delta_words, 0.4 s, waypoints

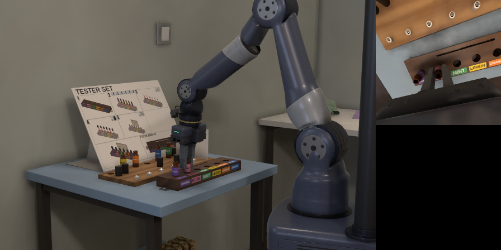R -5 381 1579, -8 99 6, 64 0 77, 19. Base. Camera 1240, 0 16 99, 100 0 0

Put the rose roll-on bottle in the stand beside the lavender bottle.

R down 1 open 15 B500500500
